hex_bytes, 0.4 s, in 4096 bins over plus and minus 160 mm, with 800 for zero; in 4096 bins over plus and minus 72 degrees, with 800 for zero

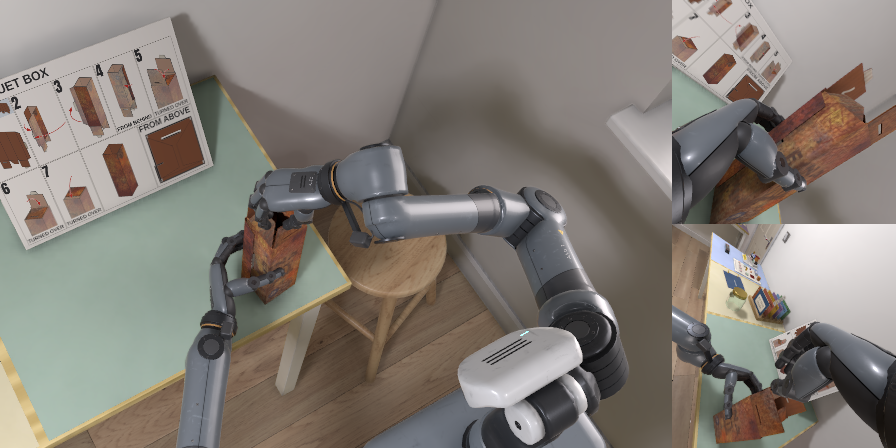R 55 1109 575, -13 99 7, -99 -14 10, 16, tips 17 26 124, 25 59 125, 6 59 125, -14 59 121. L 39 1329 619, 76 1 65, 65 2 -76, 73, tips 17 2 124, 27 -88 126, 6 -87 125, -16 -87 121. Base. Camera 1482, 12 88 46, 99 -13 0

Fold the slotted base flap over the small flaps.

7F86E78517D07C19BAFAE80083F80080680C7FD8007F6800800800800800800800800800800641800800800800800800800800800800800800800800800
